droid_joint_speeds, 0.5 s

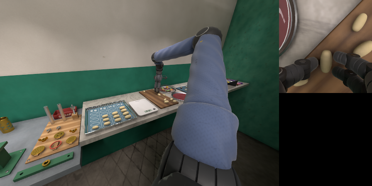R joints -3 126 -26 77 -70 40 -25, 467 -981 44, 0 -1 -100, -21 98 -1, 26, tips 0 -25 177, 15 23 178, -15 23 178. Torso joints 374. Base. Head -56 22. Camera 104 -86 406, 51 -77 -38, -83 -56 0

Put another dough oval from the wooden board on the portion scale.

[0.00, -0.01, 0.00, 0.01, 0.00, -0.01, 0.01, 0.90, 0.000, 0.009, 0.000, 0.000, -0.009, 0.000, 0.000, -0.009, 0.000, 0.000, 0.000, 0.000, 0.000, 0.00, 0.00]
